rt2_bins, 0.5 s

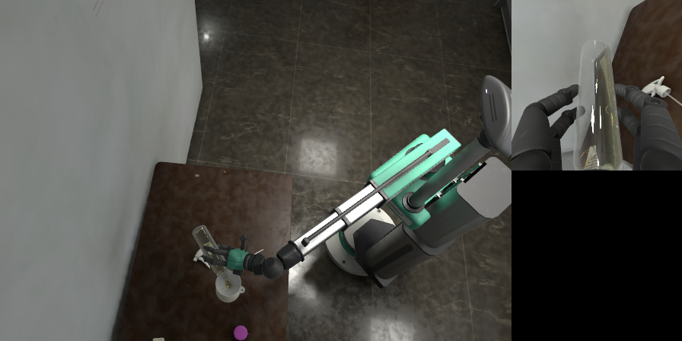R 275 923 251, 77 48 -42, -7 -59 -80, 45, tips 19 -31 146, 18 30 147, -18 26 146, -18 -26 146. Camera -42 1083 1667, 30 -31 -90, -62 -79 6

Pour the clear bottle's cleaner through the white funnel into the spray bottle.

0 128 128 129 122 123 128 193 128 128 128 128 128 128 128 128 128 128 128 128
